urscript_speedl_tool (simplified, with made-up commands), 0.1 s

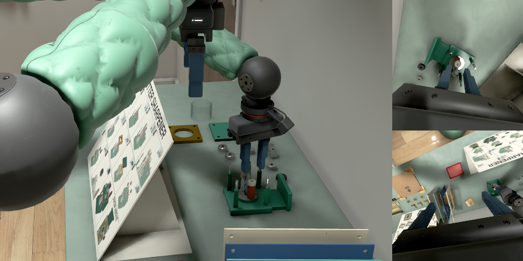R 4 402 959, 0 100 0, -7 0 100, 110. L 142 733 1239, 0 100 0, -90 0 -44, 29. Camera 845, 1 46 89, 100 -2 0

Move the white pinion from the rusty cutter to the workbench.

right: speedl(in_tool([0.000, 0.001, 0.000, 0.00, 0.00, 0.00]), a=5)
right: rq_move(0)
left: speedl(in_tool([0.002, -0.001, 0.079, 0.00, 0.00, 0.00]), a=5)
left: rq_move(188)
